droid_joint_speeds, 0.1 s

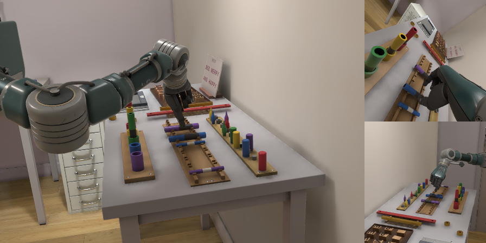R joints 70 37 -67 96 93 -66 -49, 549 -2 874, 22 5 -97, -12 99 2, 15, tips 15 26 124, 15 68 125, 6 44 74, -10 40 66, -21 39 60. Torso joints 597. Base. Camera 526 -985 1177, 3 95 -30, 100 -5 -7

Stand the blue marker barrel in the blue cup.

[-0.02, 0.01, 0.00, 0.00, 0.00, 0.01, -0.01, 0.85, 0.000, 0.000, 0.000, 0.000, 0.000, 0.000, 0.000, 0.000, 0.000, 0.000, 0.000, 0.000, 0.000, 0.000, 0.000, 0.000, 0.000, 0.000, 0.00]
